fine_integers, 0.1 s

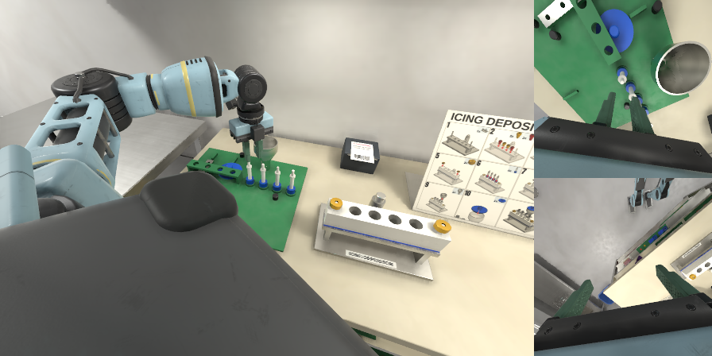R 348 -314 1305, 0 0 -100, 0 100 0, 110. L 431 479 1021, 0 0 -100, 98 -21 0, 27. Base. Head 48 43. Camera 114 62 1409, 49 55 -68, 75 -67 0
34839,-31380,130533,15,31403,71,11000,43120,47912,102066,24407,19750,24,2676,0,0,0,8422,7445

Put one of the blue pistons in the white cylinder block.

34883,-31392,130449,12,31418,62,11000,42899,49825,101822,23601,20775,26,2376,-9,6,2,8409,7447
